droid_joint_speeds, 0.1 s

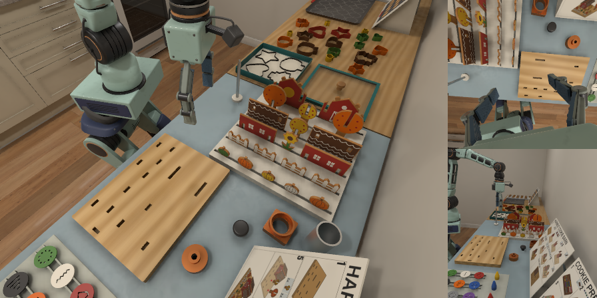R joints 24 5 -7 102 1 73 -29, 381 -210 265, 0 0 -100, -4 -100 0, 121. Torso joints 335. Base. Camera 518 -594 609, -12 60 -79, 98 21 0

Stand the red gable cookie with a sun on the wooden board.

[-0.32, 0.13, 0.21, -0.04, -0.02, -0.09, 0.74, 0.19, 0.000, 0.000, 0.000, 0.00]
